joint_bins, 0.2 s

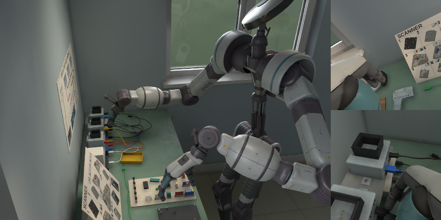R joints 13 37 7 89 14 -85 117, 609 -642 834, 52 16 -84, -34 -86 -37, 0, tips 19 44 132, 27 72 136, 9 55 79. L joints 42 57 -38 123 41 -81 48, 604 273 1053, 0 0 -100, -100 0 0, 119, tips 21 14 152, 30 -130 154, 6 -130 154. Torso joints 568. Base. Camera 1070 1058 1911, -40 -78 -49, -89 46 1

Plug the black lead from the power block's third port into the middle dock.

125 128 130 131 128 127 128 0 128 128 128 128 129 127 128 128 128 128 128 128 128 128 128 128 255 128 128 128 128 128 128 128 128 128 128 128 128 128
